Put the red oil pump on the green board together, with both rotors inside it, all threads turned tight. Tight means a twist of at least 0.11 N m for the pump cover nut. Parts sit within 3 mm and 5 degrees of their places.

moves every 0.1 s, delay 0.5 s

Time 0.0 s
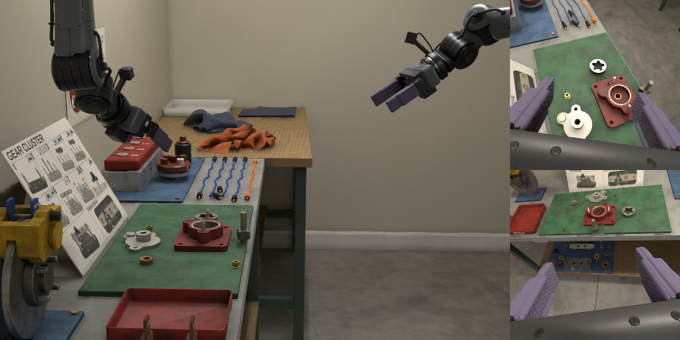C514 R572563662418555485483502599094e677507618 L442579634536559573586510449094e418464584

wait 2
L499501501
L497504501
L496507501500499501500
L495509502499499501500
L494512503498499501500
L494515504
L496518505499499501500
L497520506498499501500
L499522509497500501500e502517493
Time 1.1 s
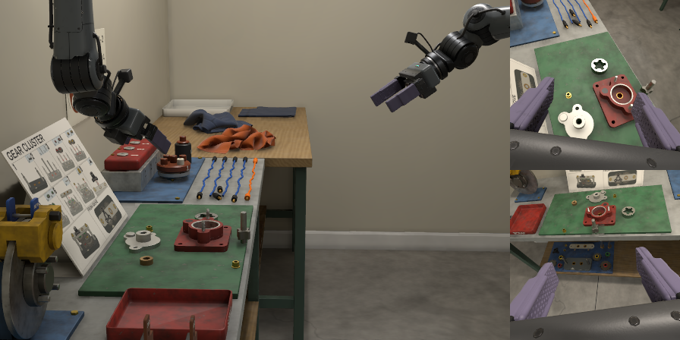C514 R572563662418555485483502599094e677507618 L441581635535559573586511450094e418466582

L502524511e503520498
L506525514498500500500e504522501
L510527518497501499500e506526503
L514526521497502498500e507526505
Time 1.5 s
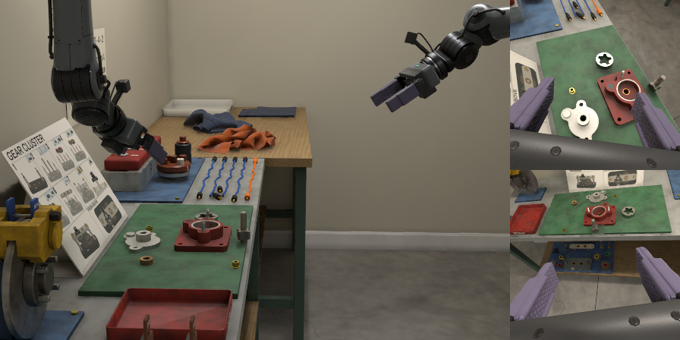C514 R572563662418555485483502599094e677507618 L438588637533561572586511451094e418472577

L516524523497503499500e507523508
L519523524497503499500e508523512
L521519527497504499500e509521515
L522516529497504499500e510519517
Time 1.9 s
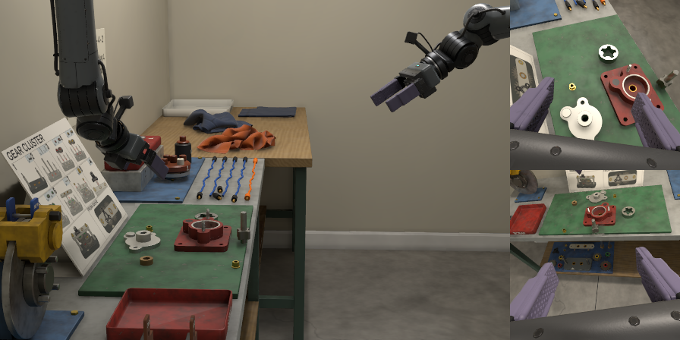C514 R571563662418555485483502599094e677507618 L440599642534563570586509450094e420482577

L522514529497504499500e510518519
L522511528498505499500e510515520
L520507528498505499500e510512520
L518504526498504500500e509509518
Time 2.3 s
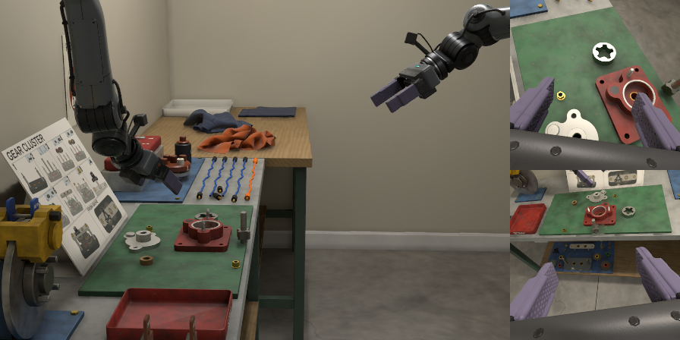C514 R572563662418555485483502599094e677507618 L447610652538565565584505446094e424493582

L516503523499504500500e508507517
L513502519499504500500
L510500515499503501500
L507499511
